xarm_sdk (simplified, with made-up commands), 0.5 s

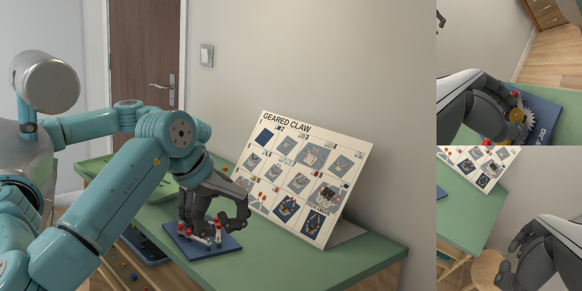R 490 -392 207, 0 0 -100, 99 15 0, 8, tips 18 30 107, 18 63 108, 6 43 74. L 530 5 60, 0 0 -100, 28 96 0, 30, tips 15 -24 125, 23 -69 126, 6 -69 125. Base. Camera 272 -1008 574, 30 90 -30, 95 -30 5
right.set_servo_cartesian([490.4, -391.9, 207.4, 179.8, 0.0, 98.5])
right.set_gripper_position(70)
right.move_thumb(17.7, 30.4, 106.6)
right.move_index(17.7, 63.3, 108.0)
right.move_middle(6.4, 43.2, 73.7)
left.set_servo_cartesian([530.3, 5.2, 59.6, 179.9, -0.3, 163.6])
left.set_gripper_position(263)
left.move_thumb(14.9, -24.1, 124.7)
left.move_index(23.4, -69.0, 125.7)
left.move_middle(6.4, -68.6, 125.3)
base.move(0.0, 0.0, 0.0)

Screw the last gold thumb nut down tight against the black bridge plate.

right.set_servo_cartesian([490.2, -391.9, 207.8, 179.8, 0.1, 98.5])
right.move_thumb(17.7, 29.7, 106.7)
right.move_index(17.7, 63.2, 107.9)
right.move_middle(6.4, 43.3, 73.9)
left.set_servo_cartesian([530.4, 4.9, 54.9, 180.1, -0.2, 176.0])
left.set_gripper_position(266)
left.move_thumb(14.8, -24.3, 124.7)
left.move_index(23.4, -69.1, 125.7)
left.move_middle(6.4, -68.6, 125.2)
base.move(0.0, 0.1, 0.0)
